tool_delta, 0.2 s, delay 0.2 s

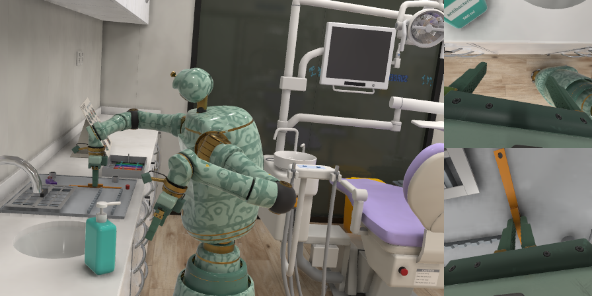R -470 574 1932, 1 100 0, -13 0 99, 11. L -148 519 1343, -34 94 4, 13 0 99, 110. Base. Camera 600, 2 19 98, 100 -9 0

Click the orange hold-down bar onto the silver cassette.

R498505463500500499489 L500500500 B500500500
